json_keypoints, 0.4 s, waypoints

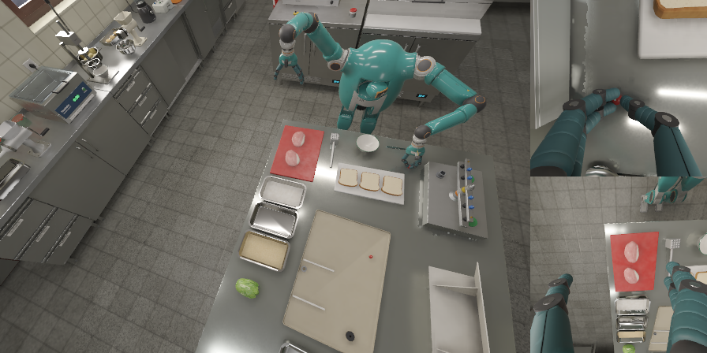R 385 -456 444, 0 0 -100, 0 100 0, 126, tips 0 -75 146, 12 74 147, -12 74 147. L 495 308 21, 28 14 -95, -1 -99 -15, 2, tips 0 10 145, 12 -6 146, -12 -10 147. Base. Camera 1354 -183 1257, -41 -24 -88, -30 95 -12
{"right": {"points": [384.9, -456.2, 564.4, 384.6, -529.4, 444.5, 384.7, -383.3, 444.3], "thumb": [0.0, -74.9, 145.6], "index": [11.5, 73.6, 146.7], "middle": [-11.5, 73.6, 146.7]}, "left": {"points": [461.0, 290.8, 134.6, 495.0, 297.4, 19.2, 495.2, 318.9, 22.6], "thumb": [0.0, 10.5, 144.8], "index": [11.5, -6.4, 145.6], "middle": [-11.5, -10.3, 146.9]}, "base": [0.0, 0.0, 0.000]}

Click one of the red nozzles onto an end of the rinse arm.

{"right": {"points": [385.7, -455.9, 564.2, 385.2, -529.2, 444.3, 385.2, -383.1, 444.0]}, "left": {"points": [461.3, 291.0, 133.1, 495.1, 298.4, 17.7, 495.3, 318.2, 20.8], "thumb": [0.0, 4.4, 141.8], "index": [11.5, -2.3, 143.5], "middle": [-11.5, -5.3, 144.9]}, "base": [0.2, 0.1, 0.000]}
